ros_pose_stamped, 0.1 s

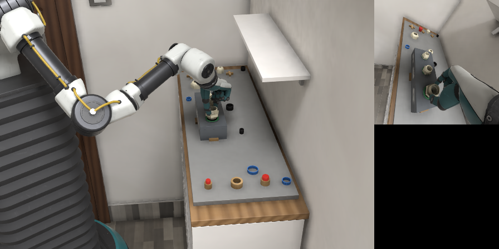R 488 -395 106, 0 0 -100, 91 41 0, 15, tips 16 27 124, 15 68 125, 6 45 63, -10 42 56, -22 42 51. Base. Camera -230 -1314 796, 47 70 -54, 82 -58 -3
pose: {position: {x: 0.4883, y: -0.3946, z: 0.1055}, orientation: {x: 0.545, y: 0.839, z: 0.002, w: 0.000}}
gripper: {position: 0.0147}
thumb: {thumb_x: 0.0155, thumb_y: 0.0270, thumb_z: 0.1238}
index: {index_x: 0.0152, index_y: 0.0681, index_z: 0.1251}
middle: {middle_x: 0.0063, middle_y: 0.0453, middle_z: 0.0625}
ring: {ring_x: -0.0100, ring_y: 0.0424, ring_z: 0.0563}
little: {little_x: -0.0217, little_y: 0.0415, little_z: 0.0515}
base: {forward: 0.0000, left: 0.0000, turn_left: 0.000}

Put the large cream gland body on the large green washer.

pose: {position: {x: 0.4889, y: -0.3943, z: 0.0999}, orientation: {x: 0.545, y: 0.839, z: 0.002, w: 0.000}}
gripper: {position: 0.0003}
thumb: {thumb_x: 0.0161, thumb_y: 0.0369, thumb_z: 0.1215}
index: {index_x: 0.0171, index_y: 0.0581, index_z: 0.1224}
middle: {middle_x: 0.0063, middle_y: 0.0445, middle_z: 0.0631}
ring: {ring_x: -0.0105, ring_y: 0.0419, ring_z: 0.0567}
little: {little_x: -0.0211, little_y: 0.0406, little_z: 0.0523}
base: {forward: 0.0002, left: 0.0000, turn_left: 0.000}
